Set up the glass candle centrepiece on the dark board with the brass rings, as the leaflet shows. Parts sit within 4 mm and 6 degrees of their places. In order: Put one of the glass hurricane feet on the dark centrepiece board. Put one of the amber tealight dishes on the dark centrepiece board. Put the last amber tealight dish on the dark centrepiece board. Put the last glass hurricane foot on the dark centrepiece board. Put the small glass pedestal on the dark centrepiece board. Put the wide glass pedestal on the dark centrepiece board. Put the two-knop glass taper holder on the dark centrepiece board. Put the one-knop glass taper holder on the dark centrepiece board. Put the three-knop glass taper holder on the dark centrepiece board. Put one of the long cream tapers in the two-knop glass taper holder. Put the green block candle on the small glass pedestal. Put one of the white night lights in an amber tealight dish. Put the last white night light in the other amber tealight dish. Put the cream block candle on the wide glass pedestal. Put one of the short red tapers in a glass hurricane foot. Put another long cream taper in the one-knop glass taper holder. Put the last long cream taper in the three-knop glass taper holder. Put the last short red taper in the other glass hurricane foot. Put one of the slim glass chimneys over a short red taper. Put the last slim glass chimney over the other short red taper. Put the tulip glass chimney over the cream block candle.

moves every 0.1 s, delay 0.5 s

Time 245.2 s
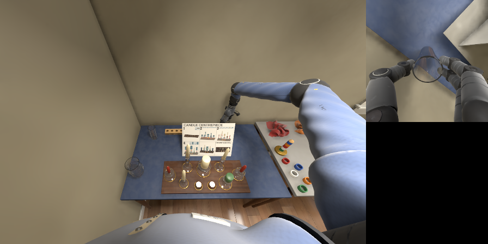C548 R598711446500600500422500437056t500461676i515538678m485539678e623572352

R527460476e531474482
R531461471
R531463467500500501500
R529465464501500501500
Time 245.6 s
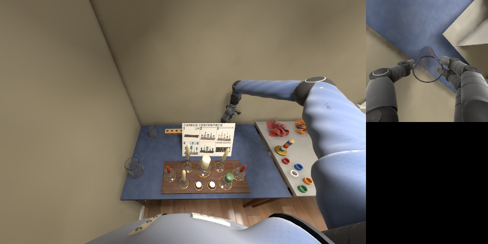C548 R599706445500600501422500437055t500461676i515538678m485540678e626570351

R526467461501500501500
R520468457501500502500
R514470453
R507472450501500502500e534490456
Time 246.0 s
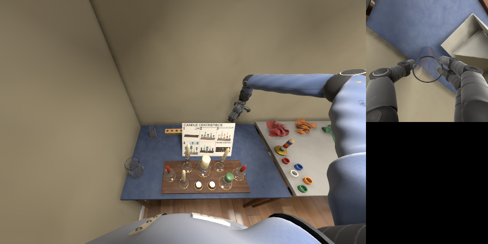C548 R611691436500600501422501437055t500461676i515538678m485540678e640558342

R499475448501500502500e532491455
R493477447501500502500e528495457
R488479447501500503500e525497458
R486481447501500503500
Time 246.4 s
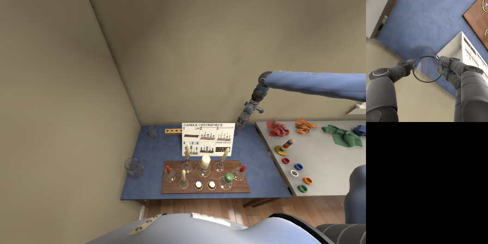C548 R621678419498600504422501437055t500461676i515538678m485540678e658551324

R485485446501500502500
R485486446501500502500
R485486446501500503500
R485487445501500502500
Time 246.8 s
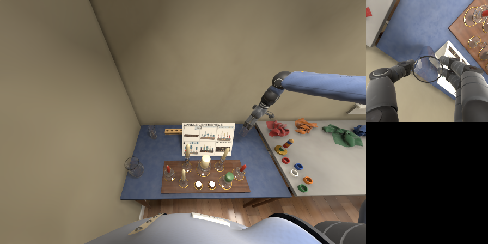C548 R620668398496600507422501437055t500461676i515538678m485540678e672547305

R485487445501500502500
R484488446
R484490446500499502500
R484493446
